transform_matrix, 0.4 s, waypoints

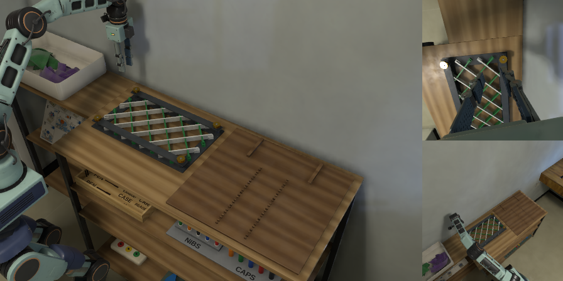R 667 69 194, 1 0 -100, 99 16 1, 40. Base. Camera -381 -1044 1147, 61 41 -67, 56 -83 0
matrix: -0.162 0.987 0.007 0.667 0.987 0.162 0.001 0.069 0.000 0.007 -1.000 0.194; gripper: 0.040
base: 0.000 0.000 0.000

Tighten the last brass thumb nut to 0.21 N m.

done
